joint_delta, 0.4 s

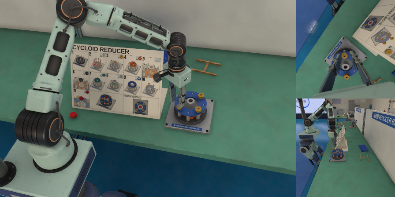R joints 0 52 -61 100 52 61 135, 403 -340 128, 1 0 -100, 58 81 1, 35. Torso joints 372. Base. Camera -388 -499 1024, 64 23 -74, 25 -96 -8

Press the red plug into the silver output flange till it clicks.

R384397515648446406308503 B500500500
